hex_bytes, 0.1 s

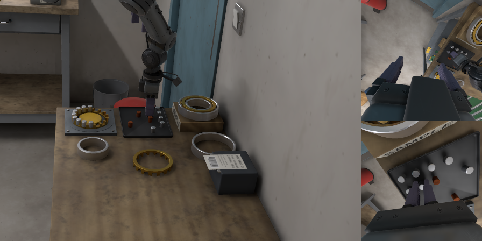R -22 847 1606, 0 100 0, -2 0 -100, 15. L -88 603 1820, 0 100 0, 43 0 -90, 94. Base. Camera 1726, 5 48 88, 99 -10 0

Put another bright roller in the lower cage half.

7FE8007C2800800800DCB800800800800800800000800800800
